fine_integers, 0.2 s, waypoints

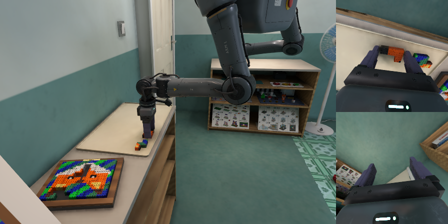R 267 -379 29, 0 0 -100, 0 100 0, 94. L 259 336 25, 0 0 -100, -62 79 0, 70. Base. Camera -403 839 481, 67 -62 -40, -69 -72 -2
26660,-37921,2930,1,31413,-12,9400,25857,33636,2530,10238,-29655,1,7002,0,0,0

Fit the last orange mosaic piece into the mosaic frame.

26633,-37896,2921,8,31412,-7,9400,25857,33640,2528,10235,-29664,-6,5049,2,3,1
